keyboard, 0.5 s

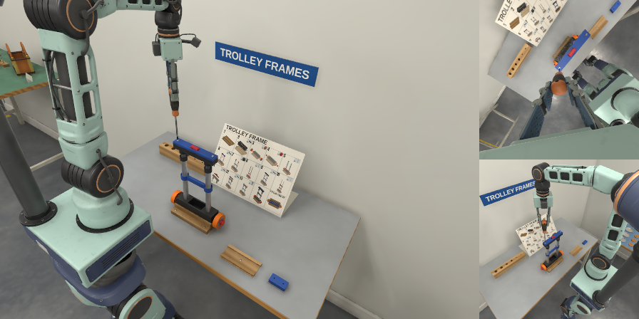R -199 424 935, 0 100 0, 35 0 -94, 31. Base. Camera 974, 3 60 80, 100 -6 0

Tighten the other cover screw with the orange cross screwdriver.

> d57 r37 s30 i2 e7 j3 x9
